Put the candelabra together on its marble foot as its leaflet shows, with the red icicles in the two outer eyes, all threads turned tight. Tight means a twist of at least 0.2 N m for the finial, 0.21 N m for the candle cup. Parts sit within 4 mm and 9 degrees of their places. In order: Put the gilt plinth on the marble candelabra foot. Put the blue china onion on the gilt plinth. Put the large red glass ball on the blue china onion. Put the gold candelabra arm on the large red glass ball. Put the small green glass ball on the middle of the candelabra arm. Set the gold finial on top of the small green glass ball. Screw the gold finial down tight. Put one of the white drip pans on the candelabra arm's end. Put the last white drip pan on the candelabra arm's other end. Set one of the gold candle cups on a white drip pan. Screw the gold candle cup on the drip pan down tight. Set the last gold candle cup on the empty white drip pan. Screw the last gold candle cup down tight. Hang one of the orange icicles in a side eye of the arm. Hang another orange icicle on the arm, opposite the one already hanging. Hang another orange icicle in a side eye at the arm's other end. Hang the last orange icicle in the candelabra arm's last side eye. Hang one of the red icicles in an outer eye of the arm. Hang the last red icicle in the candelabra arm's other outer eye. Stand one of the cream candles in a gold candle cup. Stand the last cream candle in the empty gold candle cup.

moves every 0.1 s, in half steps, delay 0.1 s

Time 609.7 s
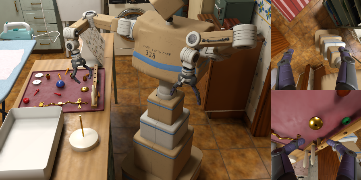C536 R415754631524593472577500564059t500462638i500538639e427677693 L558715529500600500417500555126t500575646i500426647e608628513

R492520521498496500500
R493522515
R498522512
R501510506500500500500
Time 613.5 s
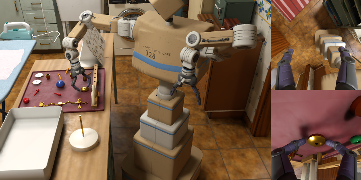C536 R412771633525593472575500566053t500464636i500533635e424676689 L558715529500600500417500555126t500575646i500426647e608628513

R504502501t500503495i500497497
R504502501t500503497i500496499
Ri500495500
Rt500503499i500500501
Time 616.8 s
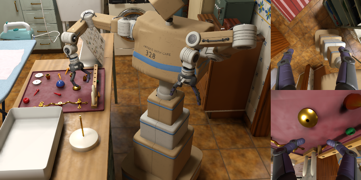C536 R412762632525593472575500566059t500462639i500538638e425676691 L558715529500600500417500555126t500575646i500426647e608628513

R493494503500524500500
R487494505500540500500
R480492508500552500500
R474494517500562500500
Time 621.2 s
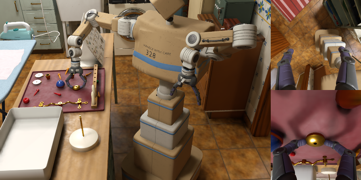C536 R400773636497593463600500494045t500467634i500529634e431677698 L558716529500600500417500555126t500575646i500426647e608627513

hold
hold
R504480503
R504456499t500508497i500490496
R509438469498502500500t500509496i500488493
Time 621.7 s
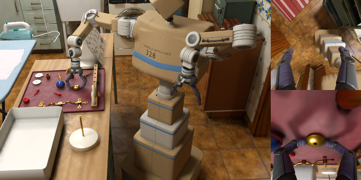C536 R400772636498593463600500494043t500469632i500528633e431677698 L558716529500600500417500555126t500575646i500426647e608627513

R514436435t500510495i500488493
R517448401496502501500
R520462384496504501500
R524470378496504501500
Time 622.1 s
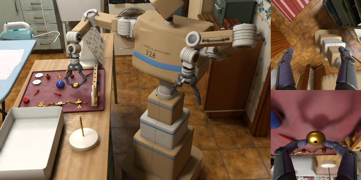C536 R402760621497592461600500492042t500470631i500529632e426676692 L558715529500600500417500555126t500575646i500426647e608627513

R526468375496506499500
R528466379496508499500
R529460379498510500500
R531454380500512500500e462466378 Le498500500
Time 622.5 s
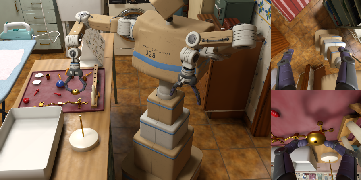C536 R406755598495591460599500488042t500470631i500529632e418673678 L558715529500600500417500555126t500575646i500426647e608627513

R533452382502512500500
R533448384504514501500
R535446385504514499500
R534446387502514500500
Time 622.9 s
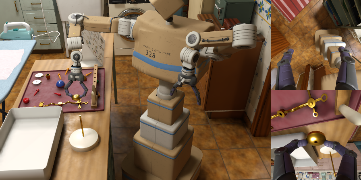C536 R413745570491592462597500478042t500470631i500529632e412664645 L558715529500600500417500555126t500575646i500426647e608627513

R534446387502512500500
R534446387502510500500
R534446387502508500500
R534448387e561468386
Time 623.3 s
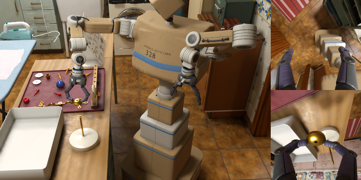C536 R419736549489593465596500470042t500470631i500529632e416658625 L558715529500600500417500555126t500575646i500426647e608627513

R534450387e572470391
R532458394498502502500
R530472406
R520494435
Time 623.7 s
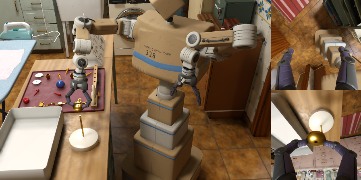C536 R426726526488593466595500468042t500470631i500529632e431653603 L558716529500600500417500555126t500575646i500426647e608627513

R510512461
R503514486
hold
hold
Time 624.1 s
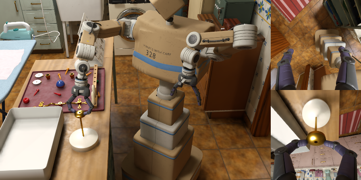C536 R429727515488593465595500468042t500470631i500529632e440655593 L558716529500600500417500555126t500575646i500426647e608627513

hold
hold
hold
R501498506
R500500508
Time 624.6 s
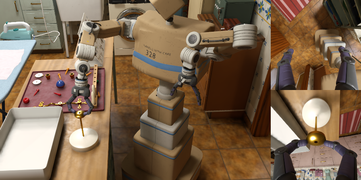C536 R429727515488593465595500468042t500470631i500529632e439655594 L558716529500600500417500555126t500575646i500426647e608627513

hold
R499498506
hold
hold
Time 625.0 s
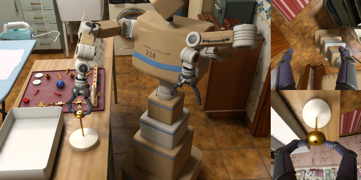C536 R428728516488593465595500468042t500470631i500529632e439655594 L558716529500600500417500555126t500575646i500426647e608627513

hold
R502498502
R502500500
R502502500
R502502502
R501502504
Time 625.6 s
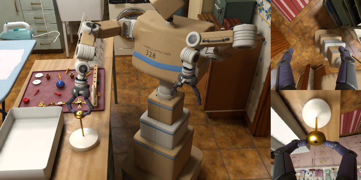C536 R428728515488593465595500468042t500470631i500529632e439655594 L558716529500600500417500555126t500575646i500426647e608627513

R501502504
R501502504
hold
hold
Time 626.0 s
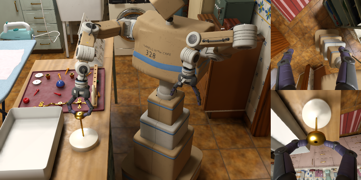C536 R428729515488593465595500468042t500470631i500529632e439656594 L558716529500600500417500555126t500575646i500426647e608627513

R502498502
hold
hold
R499516504
R499538504
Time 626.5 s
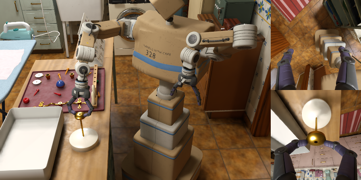C536 R428731515488593465595500468042t500470631i500529632e439657594 L558716529500600500417500555126t500575646i500426647e608627513

R499558504
R501568504
R501574504
R501572504
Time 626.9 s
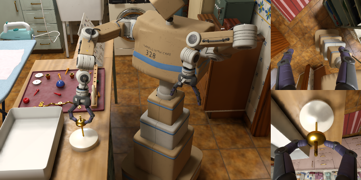C536 R428745515488593465595500468042t500470631i500529632e438665592 L558716529500600500417500555126t500575646i500426647e608627513

R501572504
R501568504
R502554502
R501540504
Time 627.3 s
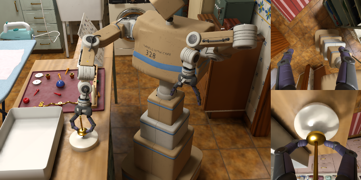C536 R428759515488593465595500468042t500470631i500529632e439675591 L558716529500600500417500555126t500575646i500426647e608627513

R501524504
R501514504
hold
hold
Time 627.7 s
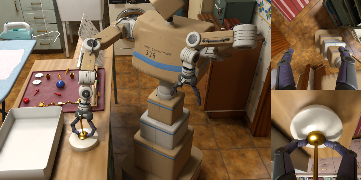C536 R428764515488593465595500468042t500470631i500529631e440677591 L558716529500600500417500555126t500575646i500426647e608627513

R501498504500500498500t500507497i500490497
Rt500502499i500496499
R502496502t500499500i500501500
Rt500496500i500503500
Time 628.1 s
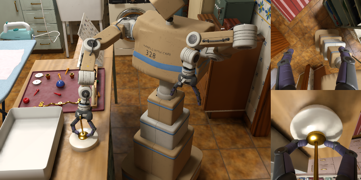C536 R428764515489593465595500468042t500470631i500529632e440677591 L558716529500600500417500555126t500575646i500426647e608627513

Rt500494502i500506502
Ri500506503
R501496504t500496504i500506506
R501494504
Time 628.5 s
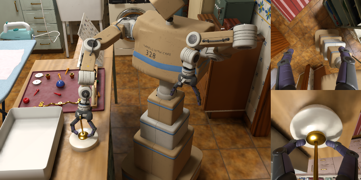C536 R428763515489593465595500468055t500464633i500535635e440677591 L558716529500600500417500555126t500575646i500426647e608627513

R501490504i500502503
R501490504t500500501
R501486504
R502472509
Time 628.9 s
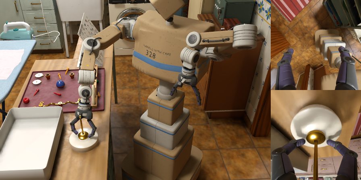C536 R428762515489593465595500468057t500463636i500538638e440677591 L558716529500600500417500555126t500575646i500426647e608627513

R503456513t500499501
R503454513e490466508
R504458511 Le498502498
R502474509
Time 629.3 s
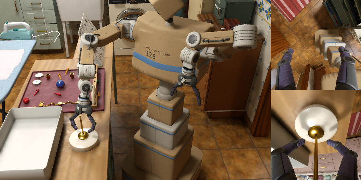C536 R429754517489593465595500468058t500463637i500538638e436670593 L558716529500600500417500555126t500575646i500426647e608628514

hold
hold
hold
hold
hold
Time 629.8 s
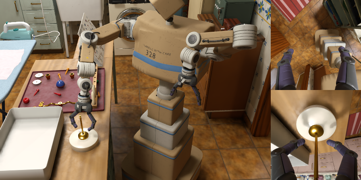C536 R429753517489593465595500468058t500463637i500538638e436668593 L558716529500600500417500555126t500575646i500426647e608627513

hold
R502496502
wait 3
Rt500498501i500501501
Rt500490507i500510506
Rt500476510i500523510
Rt500469508i500529508
Rt500477504i500525504
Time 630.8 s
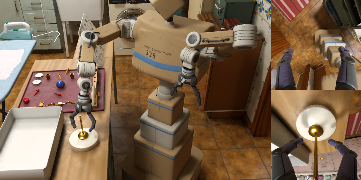C536 R429752517489593465595500468079t500452643i500547643e437668593 L558716529500600500417500555126t500575646i500426647e608627513

Ri500516500
Rt500494499i500507499
Rt500495498
Rt500497499
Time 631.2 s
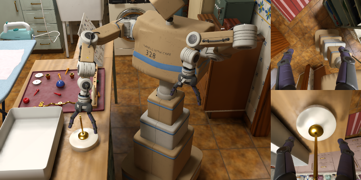C536 R429752517489593465595500468126t500428647i500574647e437668593 L558716529500600500417500555126t500575646i500426647e608627513

R497494516498502500500t500511500i500489500
R491490535498508500500t500513500i500488500
R479484561498516502500t500512500i500489500
R470480586498524502500t500507499i500490499
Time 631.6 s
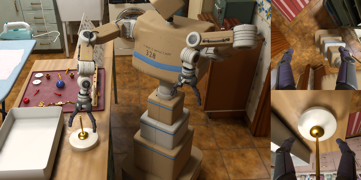C536 R427751522487593465593499464110t500437647i500563647e431667599 L558716529500600500417500555126t500575646i500426647e608627513

R462480604498528502500t500506500i500489500
R458480614498532502500t500505500i500489500
R455484617498532502500t500506500i500488500
R450486620495530503500t500507500i500490500
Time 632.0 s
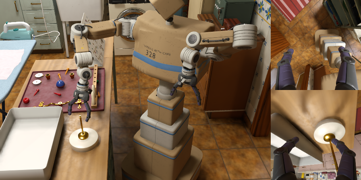C536 R419748543478591466584500446091t500444646i500551647e419664618 L558716529500600500417500555126t500575646i500426647e608627513

R448490620495530503500t500508500i500495500
R447494616497528504500t500508500i500496500
R445498617497528504500t500507500
R445502613497526505500t500499500i500493500
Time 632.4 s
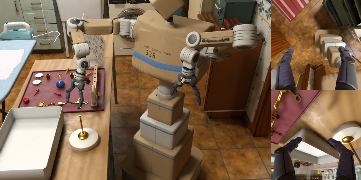C536 R408746567469590468571499430074t500453646i500544647e412665640 L558715529500600500417500555126t500575646i500426647e608627513

R445506615497524505500t500499500i500499500
R447508614497522505500t500501500
R449508616499520506500t500504500i500496500
R451508618499518506500t500508500i500488499
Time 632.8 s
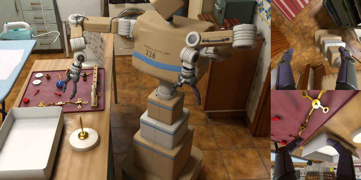C536 R396748591461587471558499419071t500454646i500541647e413670664 L558715529500600500417500555126t500575646i500426647e608627513

R455510615499516504500t500502500i500501500
R456510620500514502500i500505500
R460510620500510502500
R462512621500508500500e565524598
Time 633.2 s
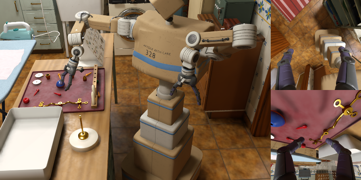C536 R386750616456586475549500413066t500458646i500540647e423674688 L558715529500600500417500555126t500575646i500426647e608627513

R466514611500506500500e563524579
R468518602500506500500e557522561
R474518584e544516542
R482518556
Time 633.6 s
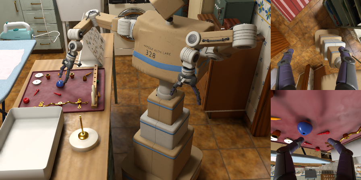C536 R379754636456587476546499411068t500457646i500542647e433678700 L558715529500600500417500555126t500575646i500426647e608627513

R489516530502502500500
hold
hold
hold
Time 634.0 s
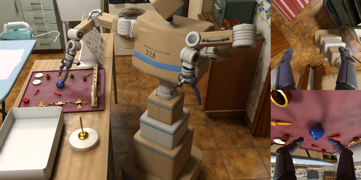C536 R376757644456587478545500411068t500457646i500542647e436679703 L558715529500600500417500555126t500575646i500426647e608627513

hold
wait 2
R504496499
R505496497
hold
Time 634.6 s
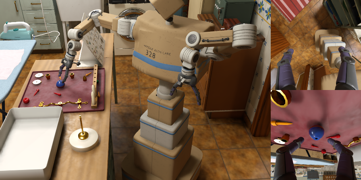C536 R376757644455587478545500411068t500457646i500542647e436679703 L558715529500600500417500555126t500575646i500426647e608627513

hold
hold
R496514499
R492532498
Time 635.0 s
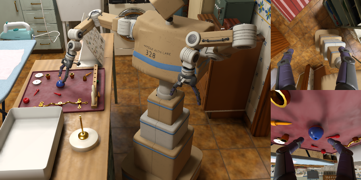C536 R376758643455587478545500411068t500457646i500542647e436679702 L558715529500600500417500555126t500575646i500426647e608627513

R491540496
R493536496t500505500i500495500
R495528497498500502500
R498520498t500505500i500495500
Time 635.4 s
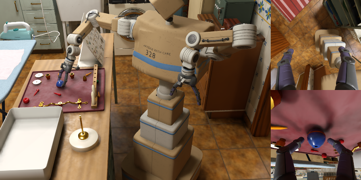C536 R374766642456587478545500411065t500459646i500541647e433678699 L558715529500600500417500555126t500575646i500426647e608627513

Rt500505500i500495500
R502500500t500505500i500495500e491490492
Rt500505500i500495500e493492492
Rt500505500i500495500
